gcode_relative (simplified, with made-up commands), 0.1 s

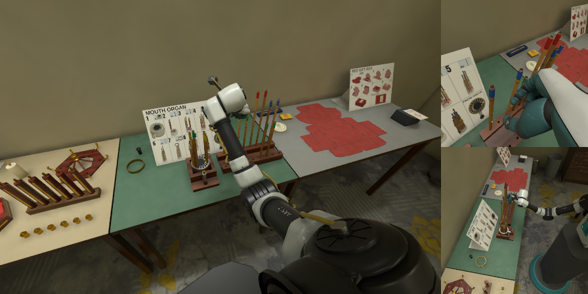R 583 -418 320, 42 10 -90, 27 -96 2, 10, tips 15 29 124, 15 65 126, 6 43 74, -10 40 66, -22 40 59. Base. Head -32 44. Camera 62 -48 762, 61 -38 -70, -53 -85 0

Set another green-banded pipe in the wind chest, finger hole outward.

G91 G1 X-0.9 Y-17.7 Z-3.1 A0.6 B-2.4 C-5.0 S10.4
